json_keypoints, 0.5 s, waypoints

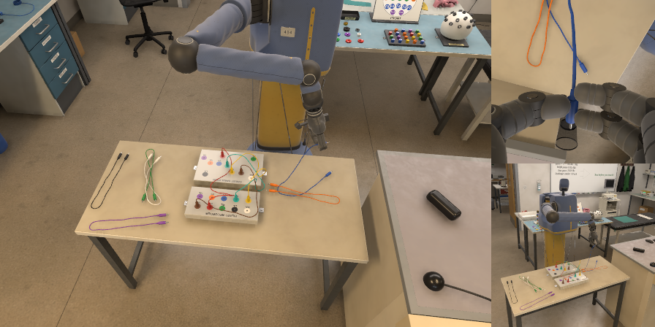R 640 74 253, 1 28 -96, -99 -13 -5, 3, tips 0 -14 159, 15 10 160, -15 12 161. Base. Camera 1591 -227 1249, -64 -1 -77, -1 100 0
{"arm": {"points": [639.1, 40.3, 368.2, 651.8, 75.8, 253.7, 628.7, 72.9, 252.5], "thumb": [0.0, -14.4, 158.8], "index": [15.2, 10.2, 159.7], "middle": [-15.2, 12.4, 160.8]}, "base": [0.0, 0.0, 0.000]}

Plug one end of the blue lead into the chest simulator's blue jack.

{"arm": {"points": [674.2, -36.2, 482.4, 696.3, 29.7, 384.0, 678.3, 37.6, 387.3], "thumb": [0.0, 0.7, 149.1], "index": [15.2, 0.2, 153.8], "middle": [-15.2, -2.5, 151.8]}, "base": [-0.1, -0.1, -0.001]}
